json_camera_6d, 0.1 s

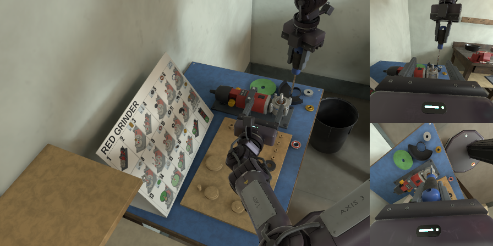R 341 -186 999, 7 68 73, 63 54 -56, 33. L 235 -50 947, 43 -72 55, 90 26 -36, 75. Base. Camera 898, -12 -65 -75
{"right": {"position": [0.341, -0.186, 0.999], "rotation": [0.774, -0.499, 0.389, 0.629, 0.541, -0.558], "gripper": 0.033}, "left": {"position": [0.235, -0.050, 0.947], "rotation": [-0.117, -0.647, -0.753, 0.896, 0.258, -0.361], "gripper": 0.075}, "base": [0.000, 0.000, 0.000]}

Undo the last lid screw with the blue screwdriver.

{"right": {"position": [0.340, -0.187, 0.999], "rotation": [0.979, -0.187, 0.086, 0.196, 0.729, -0.656], "gripper": 0.000}, "left": {"position": [0.235, -0.050, 0.947], "rotation": [-0.118, -0.647, -0.754, 0.896, 0.258, -0.361], "gripper": 0.075}, "base": [0.000, 0.000, 0.000]}
